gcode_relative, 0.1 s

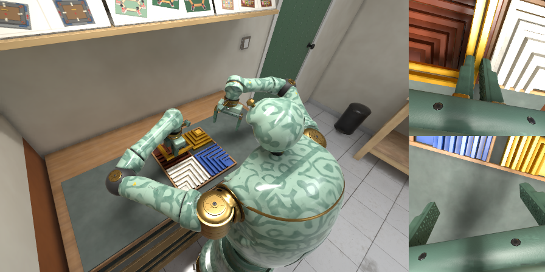R 438 -126 164, -4 8 -100, 88 47 0, 110. L 469 155 93, 0 1 -100, -100 -1 0, 9. Base. Camera -29 414 773, 53 -46 -71, -60 -80 7

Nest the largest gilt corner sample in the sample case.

T1 G91 G1 X-4.3 Y-14.8 Z7.0 A-0.9 B-0.3 C3.2 S110.0
T2 G91 G1 X-1.9 Y-25.6 Z-1.7 A0.0 B0.0 C0.0 S0.0
